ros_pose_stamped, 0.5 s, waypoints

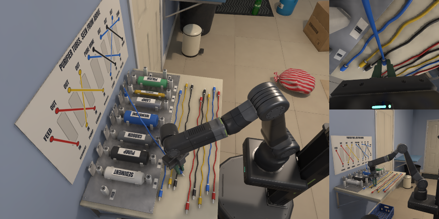R 519 208 24, -26 20 -95, -62 -78 0, 13. Base. Camera 512 620 999, 11 -60 -79, -99 -17 0
pose: {position: {x: 0.5186, y: 0.2076, z: 0.0240}, orientation: {x: -0.931, y: 0.325, z: 0.157, w: 0.054}}
gripper: {position: 0.0133}
base: {forward: 0.0000, left: 0.0000, turn_left: 0.000}

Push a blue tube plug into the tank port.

pose: {position: {x: 0.5418, y: 0.1472, z: 0.0854}, orientation: {x: -0.949, y: 0.302, z: 0.082, w: 0.041}}
gripper: {position: 0.0003}
